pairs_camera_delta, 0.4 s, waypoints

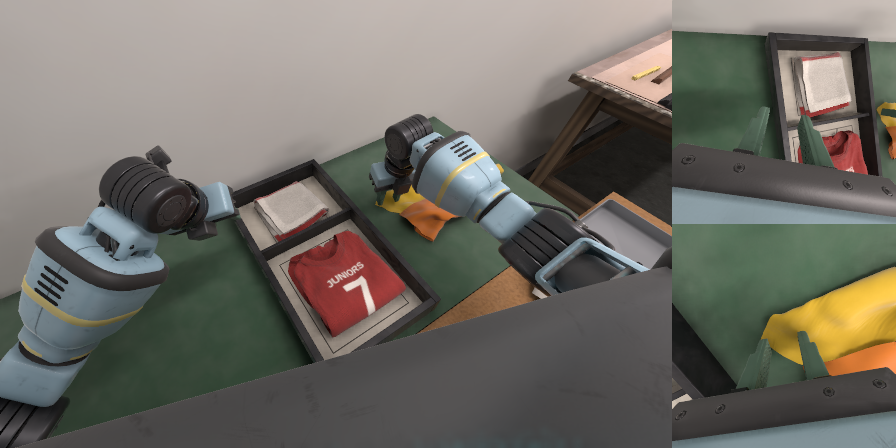R 132 -66 778, -4 49 87, 96 -22 17, 34. L -209 -12 569, 6 11 99, 95 -30 -2, 36. Base. Head -15 52. Camera 1398, 0 -61 -79

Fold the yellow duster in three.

R: position x=+0 y=+3 z=+5 | L: position x=+0 y=+0 z=+0
